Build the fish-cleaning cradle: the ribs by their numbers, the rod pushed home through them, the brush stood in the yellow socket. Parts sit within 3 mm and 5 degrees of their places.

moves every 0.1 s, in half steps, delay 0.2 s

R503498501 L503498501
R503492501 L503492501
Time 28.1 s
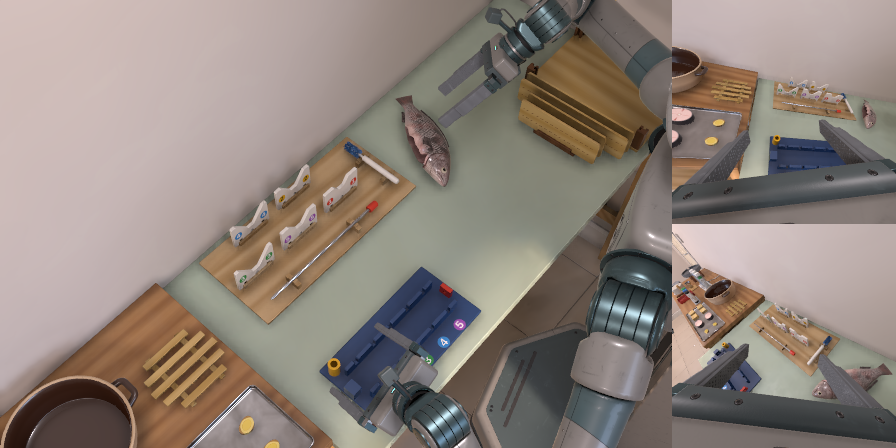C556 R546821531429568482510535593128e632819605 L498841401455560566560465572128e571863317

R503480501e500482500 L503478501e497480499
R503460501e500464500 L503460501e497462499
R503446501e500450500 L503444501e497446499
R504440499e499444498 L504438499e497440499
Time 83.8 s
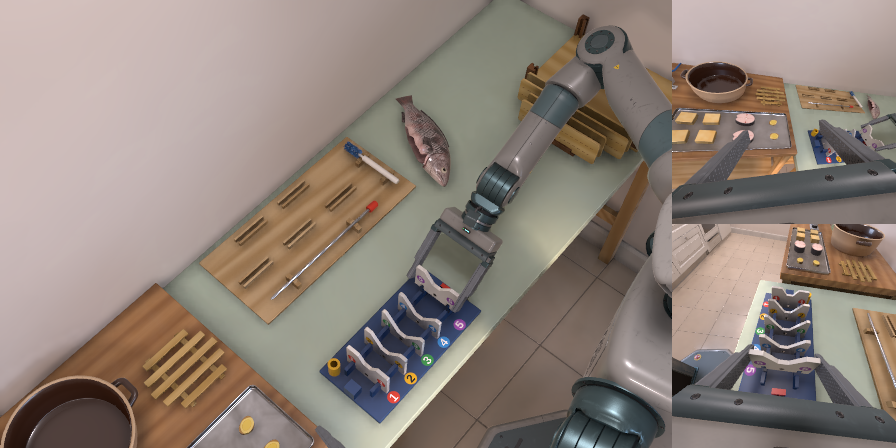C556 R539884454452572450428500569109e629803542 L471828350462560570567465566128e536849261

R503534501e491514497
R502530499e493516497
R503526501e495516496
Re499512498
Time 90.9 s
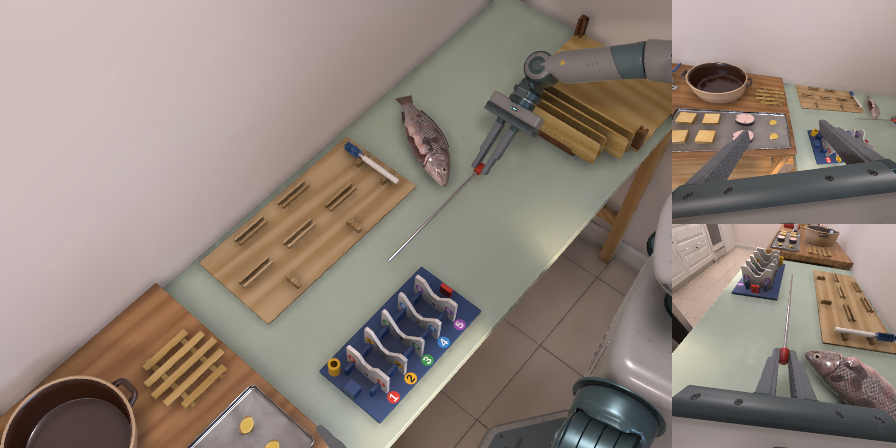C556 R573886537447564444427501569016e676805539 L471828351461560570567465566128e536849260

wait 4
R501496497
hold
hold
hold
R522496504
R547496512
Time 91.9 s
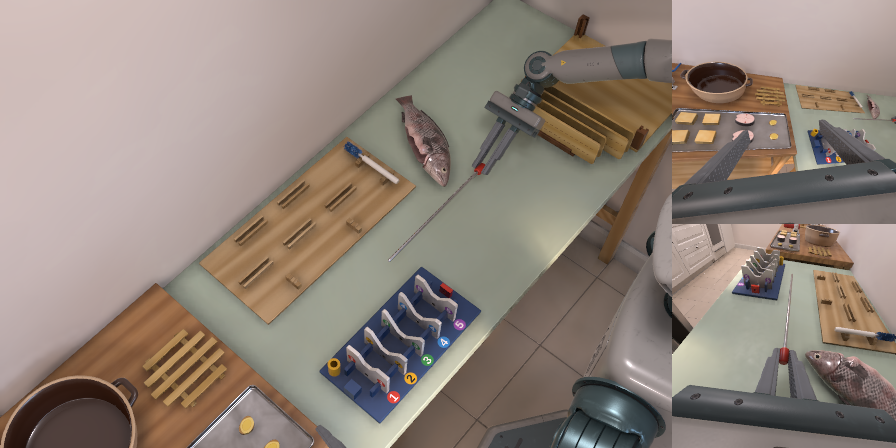C556 R573886537447564444427501569016e677805539 L471828351461560570567465566128e536850260

R584498518
R611502517
R628516500
R628534478
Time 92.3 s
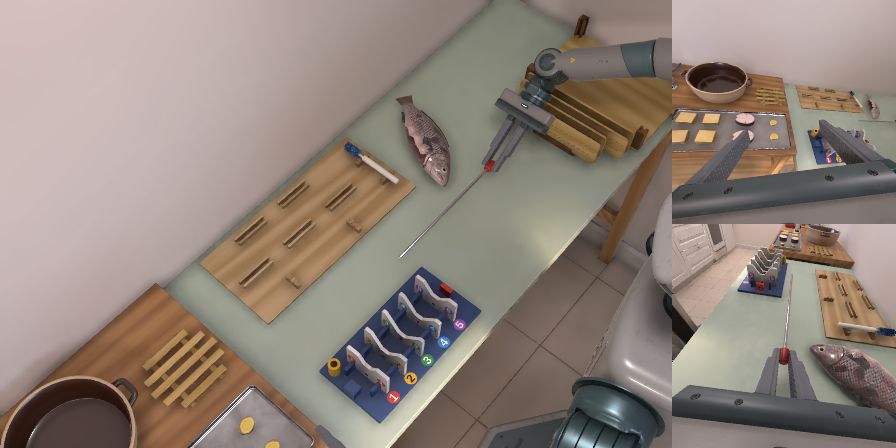C556 R584886540447564444427500569016e684803537 L471828351462560570567465566128e536850261

R617550452
R597558436
R562550434
R528538445
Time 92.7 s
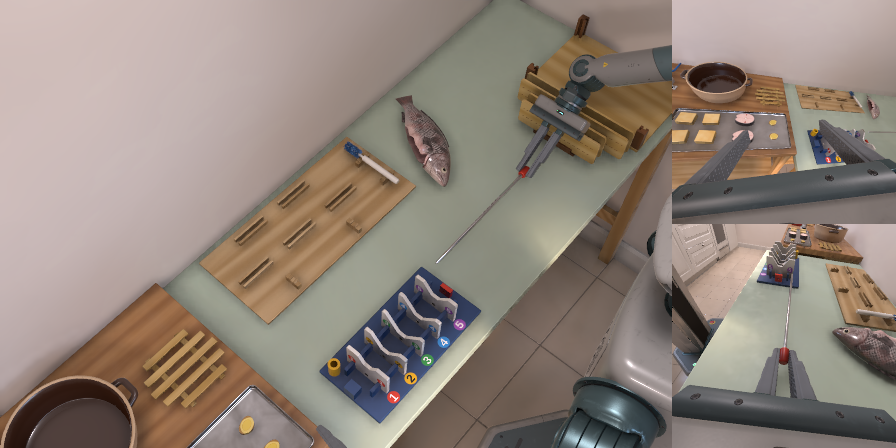C556 R604893535447564444428500569016e695799533 L471828351461560570567465566128e536850260

R506520462
hold
hold
R501498497
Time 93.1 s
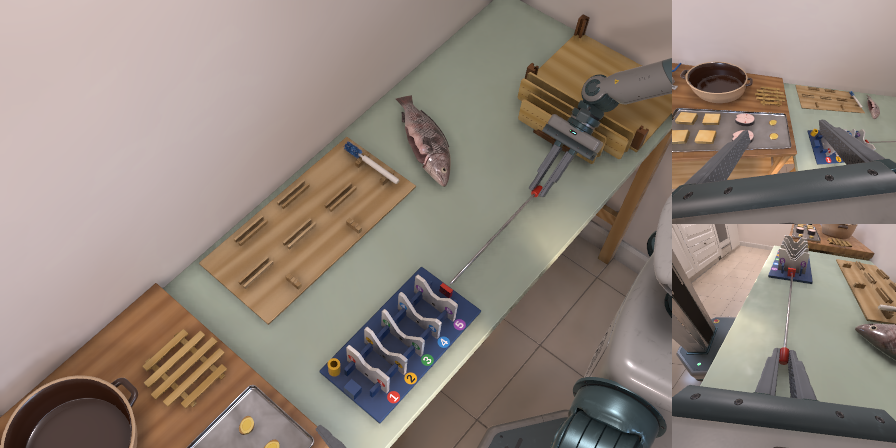C556 R607898528447564444427501569016e697799532 L471828351461560570567465566128e536849260

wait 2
R497498495500498500500
R493498490
R487498485
R485496481
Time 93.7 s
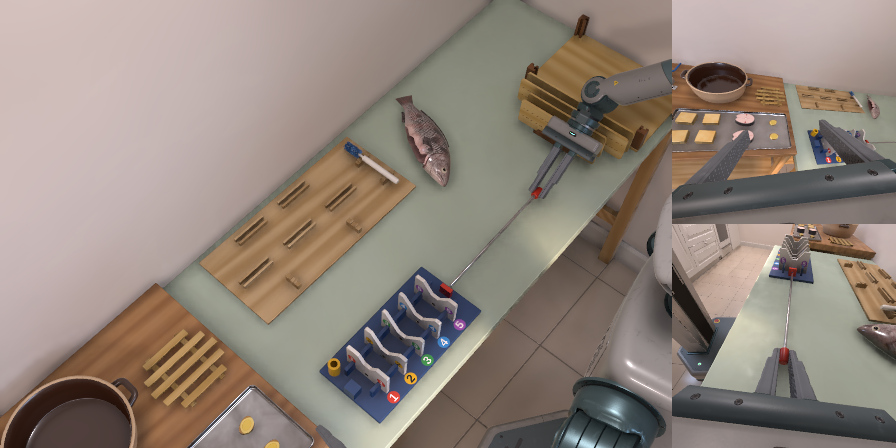C556 R607899527448564444427501568016e697799532 L471828351461560570567465566128e536849260

R480496477
R479496476
R478498474
R480498477
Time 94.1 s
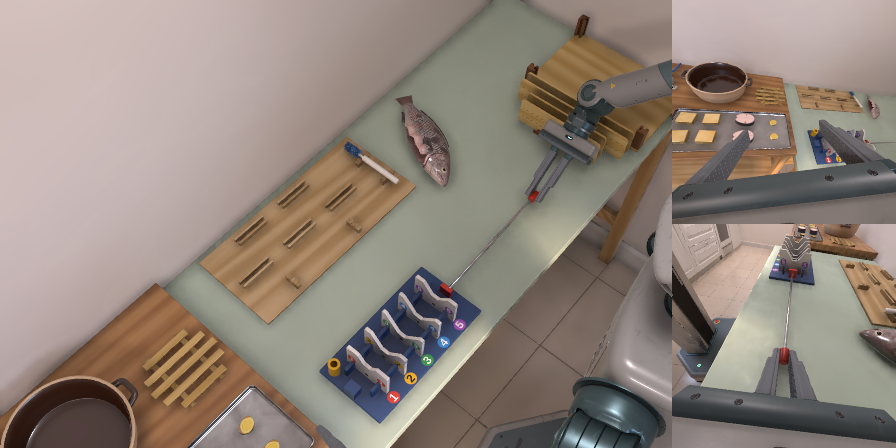C556 R604899524448564444427501568016e696800532 L471828351461560570567465566128e536849260

R487498485
hold
hold
hold
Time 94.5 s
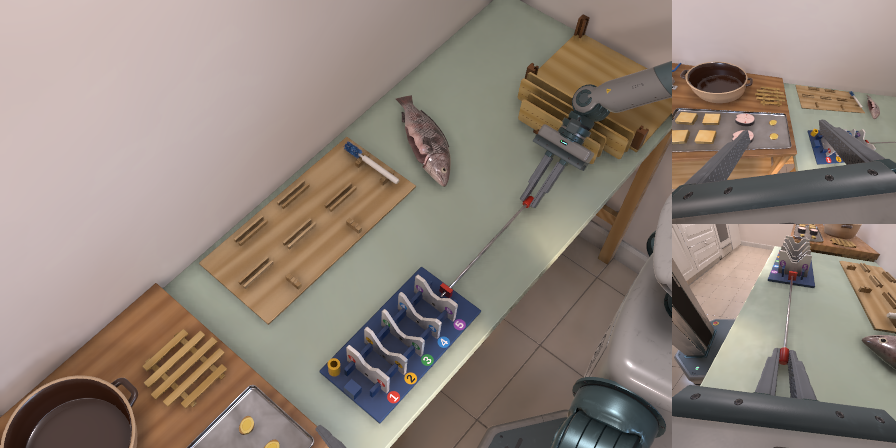C556 R601899521448564444427501568016e695800532 L471828351461560570567465566128e536849260

R486498483
R470498467
R455498451
R446496442e476508511
R442496436
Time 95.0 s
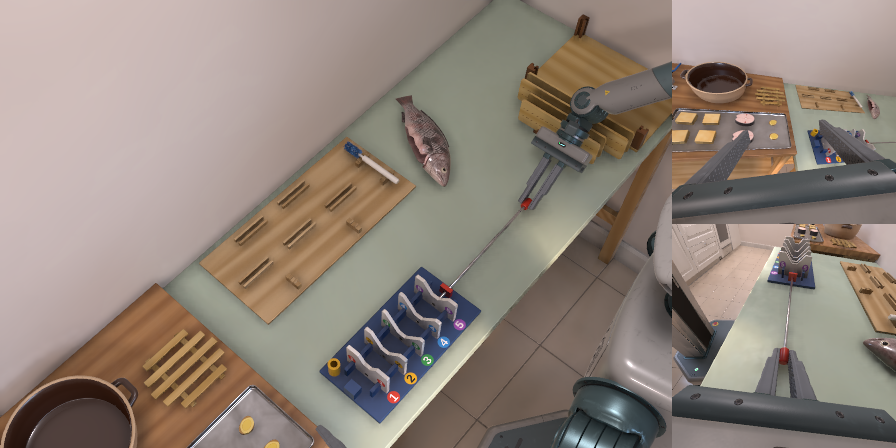C556 R598899518448564444427501568016e694801533 L471828351461560570567465566128e536849260

R439496435
R439498435
R439498435
R439496435
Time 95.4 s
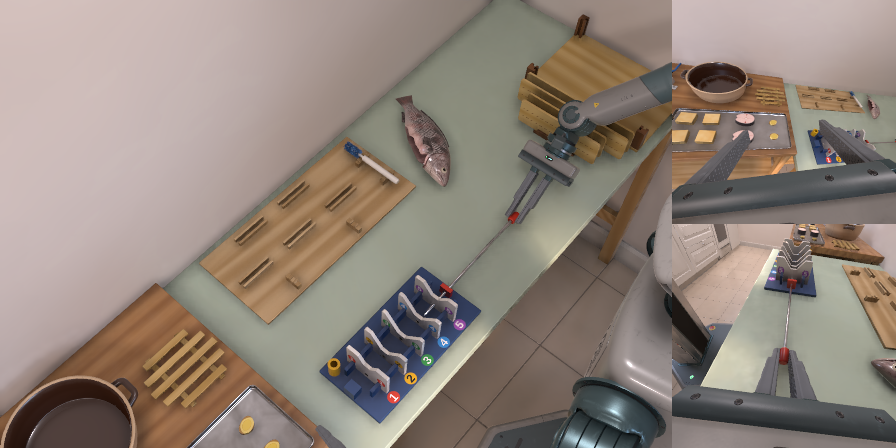C556 R589899508448565444427501568016e689803535 L471828351461560570567465566128e536849261

R439496435
R439496435
R441496434
R441496434e439516517
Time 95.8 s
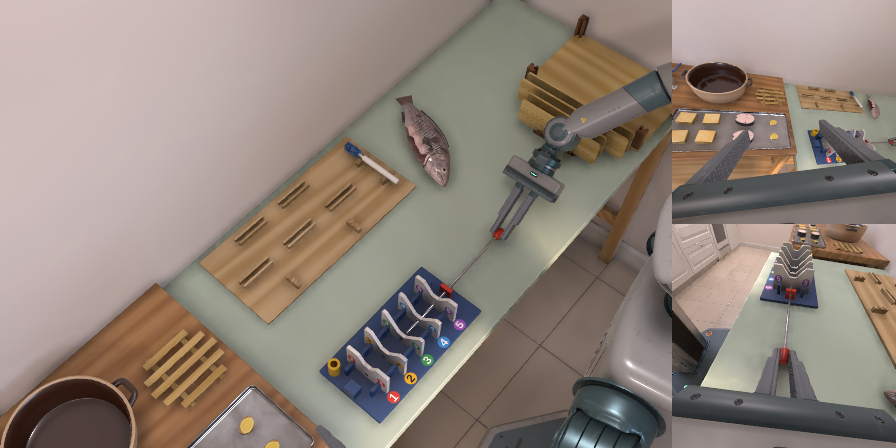C556 R578899497448565444427501568016e682807537 L471828351461560570567465566128e536849260

R439496435e435514518
R439498435
R441498434
R441496434
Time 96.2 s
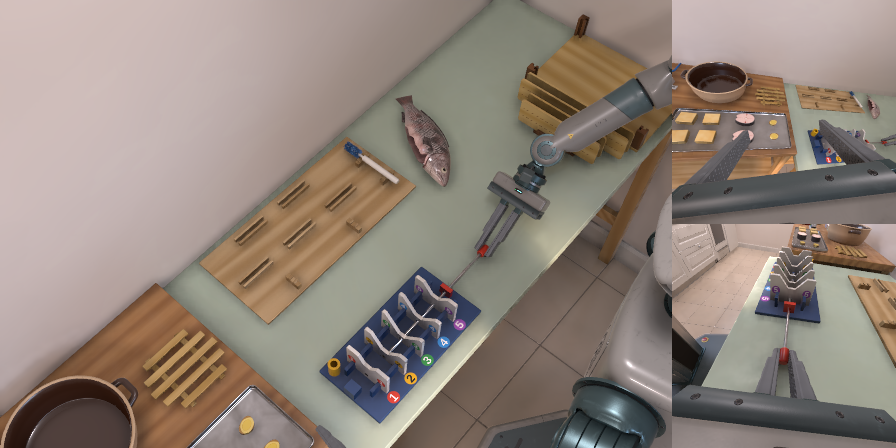C556 R568899486448565444427501568016e672809540 L471828351461560570567465566128e536850260

R442496436
R445496441
R452496448
R461496457
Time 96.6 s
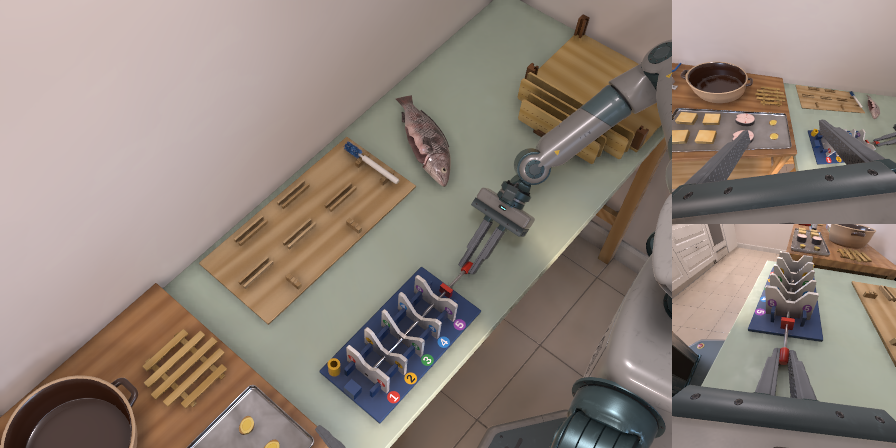C556 R559899476448564444427501568016e659811542 L471828351461560570567465566128e536849260

R471496464
R476496472e452492504
R481498476e458494502
R489496483e472494502
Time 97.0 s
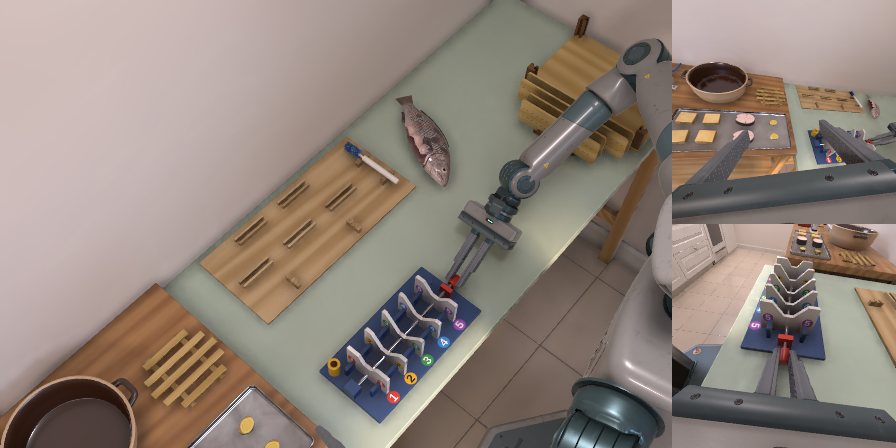C556 R552899469448564444427501568016e649810542 L471828350461560570567465566128e536850260

Re486500500
hold
hold
R497496492
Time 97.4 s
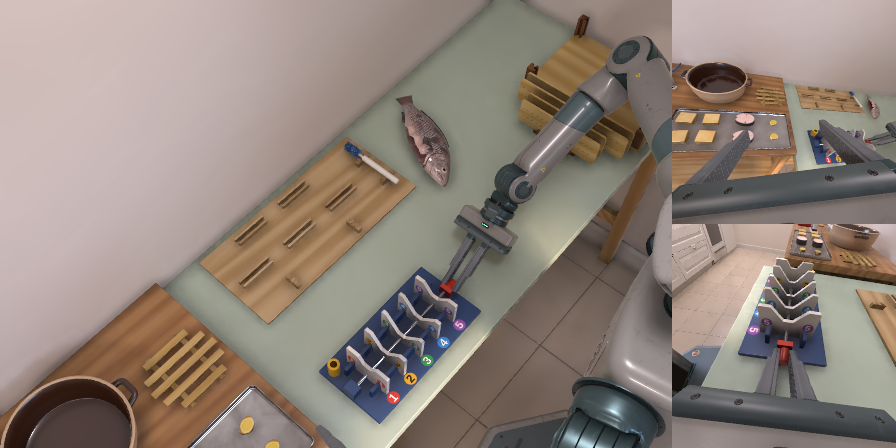C556 R550899467448565444427501568016e646809543 L471828351462560570567465566128e536850261

hold
R497498492500500500523
hold
hold
hold
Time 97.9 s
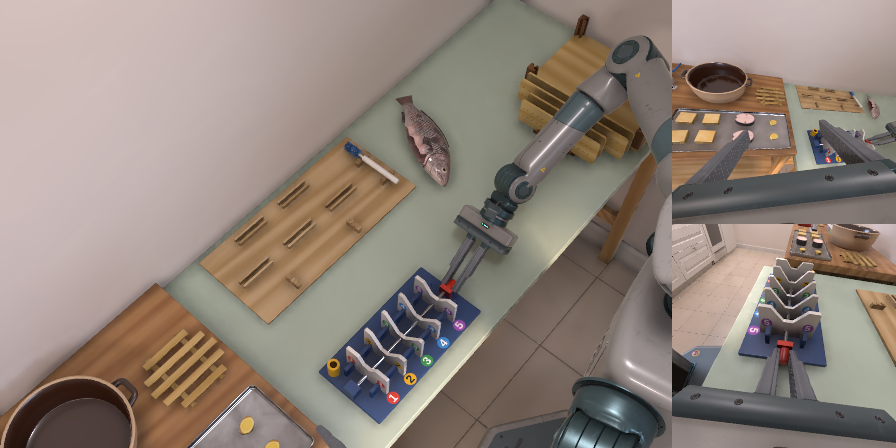C556 R550898467448565444427501568016e646809543 L471828351461560570567465566128e536850260

R498498494499498503500
hold
hold
hold
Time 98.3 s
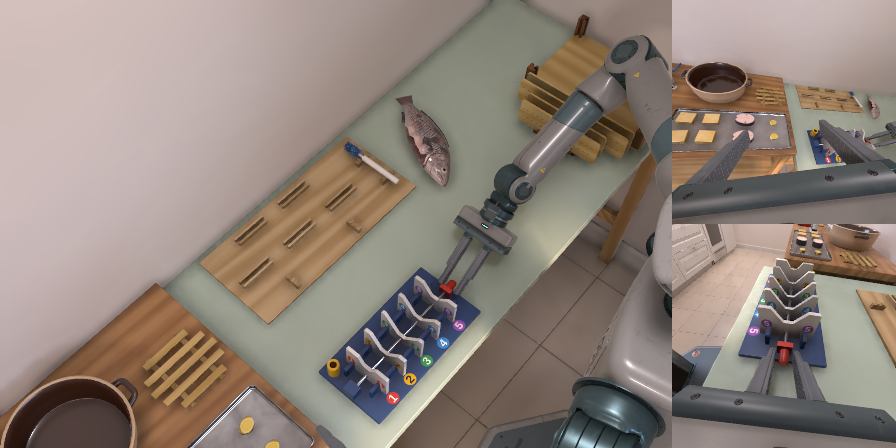C556 R550898466448565444427501568039e646809543 L471828350461560570567465566128e536850260

R505490504
R515474514
R531450532
R548424550499502498500
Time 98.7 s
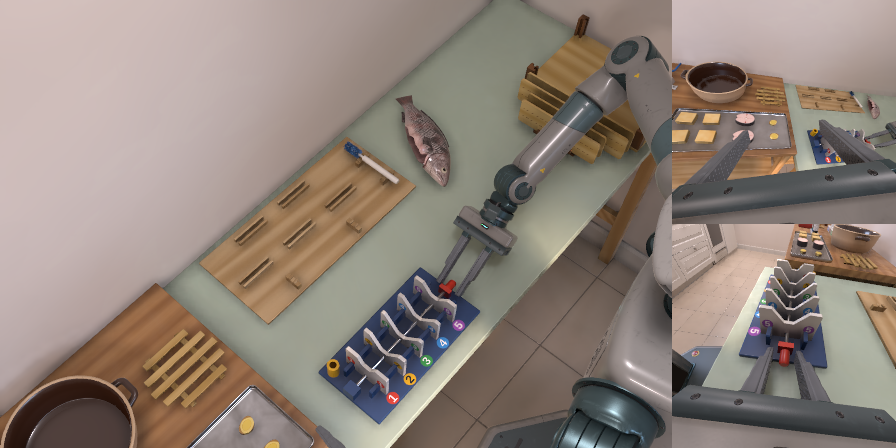C556 R550898467448564444427500568039e647809543 L471828350461560570567465566128e536850260

R545416566501508494500
R526424581499518488500
R498446586499528481500
R474472586500536476500
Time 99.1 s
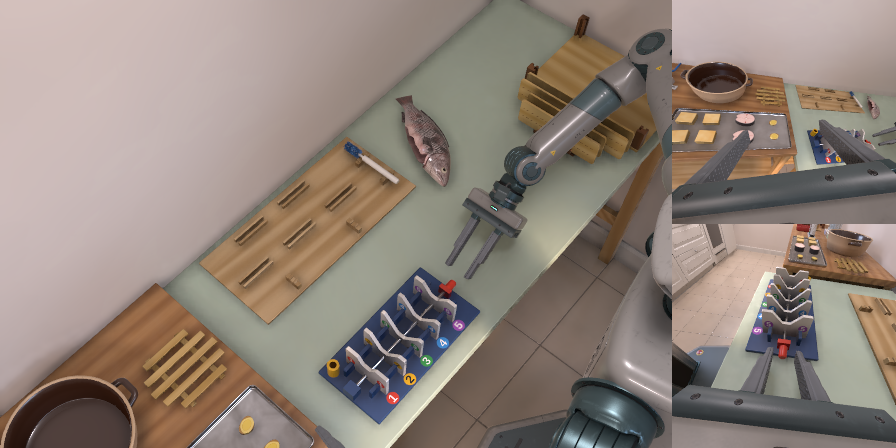C556 R556886476448565445429501570039e662802543 L471828350461560571567465566128e536850260

R456490581501540473500e462462509
R449500578501542473500
R449502578501542473500
R452504579501542473500
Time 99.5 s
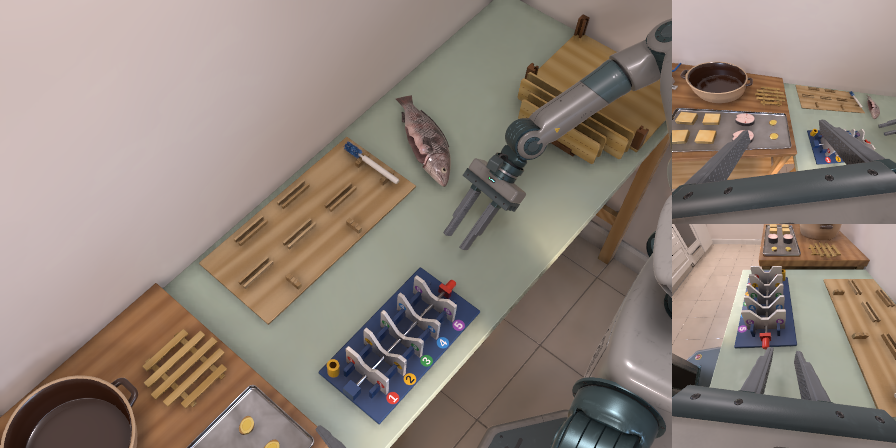C556 R552882489447573456445510583039e659796544 L471828351461560570567465566128e536849260

R452502579502542474500
R451502577502542474500
R451502577502542474500e427474503
R451502577501542473500
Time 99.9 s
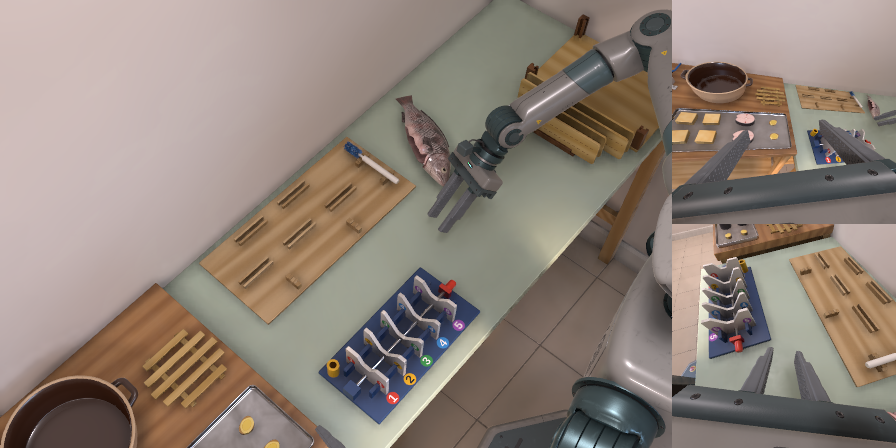C556 R543883502450581468468517593039e650792544 L471828351461560570567465566128e536850260

R452502579501542473500
R454502578503542472500
R455502576503542472500
R454500575503542472500
